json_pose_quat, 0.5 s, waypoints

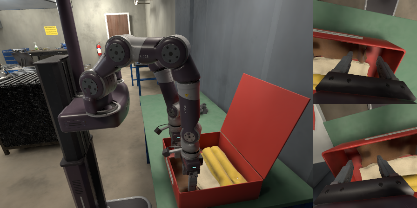R 366 -328 75, 0 1 -100, 1 100 1, 70. L 357 -142 73, 0 1 -100, 1 100 1, 70. Base. Camera 195 -830 631, 10 91 -40, 99 -13 -4
{"right": {"position": [0.366, -0.328, 0.075], "rotation": [0.002, -0.006, -1.000, -0.004], "gripper": 0.070}, "left": {"position": [0.357, -0.142, 0.073], "rotation": [0.001, -0.005, -1.000, -0.004], "gripper": 0.070}, "base": [0.000, 0.000, 0.000]}

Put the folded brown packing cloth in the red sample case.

{"right": {"position": [0.366, -0.329, 0.076], "rotation": [0.004, -0.001, -1.000, -0.002]}, "left": {"position": [0.357, -0.142, 0.075], "rotation": [0.005, -0.007, -1.000, -0.001]}, "base": [0.000, 0.001, 0.000]}
